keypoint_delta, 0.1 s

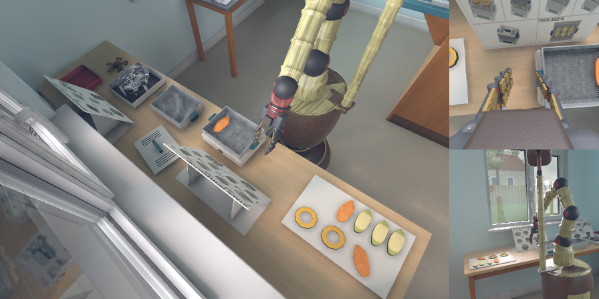R 60 896 535, -29 92 -28, -72 -2 69, 58. Base. Camera 1780, -10 86 50, 99 11 0

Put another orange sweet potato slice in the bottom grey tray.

R550512460503499496503502496
